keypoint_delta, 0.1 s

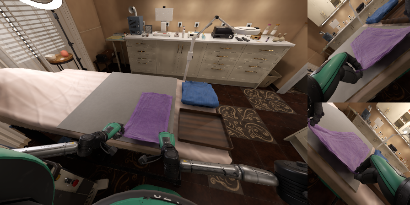R 45 556 251, 4 97 24, -5 -24 97, 0, tips 15 39 125, 21 53 126, 4 52 126, -13 47 122, -27 48 110. L -197 557 303, 9 97 23, -35 25 -90, 6, tips 16 -40 123, 21 -57 125, 5 -64 125, -12 -56 122, -27 -59 109. Base. Head 10 42. Camera 1401, 0 70 72, 100 1 0

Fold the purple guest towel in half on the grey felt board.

R502474502499499506499498506t502519493i499489496m501495497r500500500l500500500 L499474503505498510501500499t500497499i500502499m500501500r500500500l500501500 B500500500
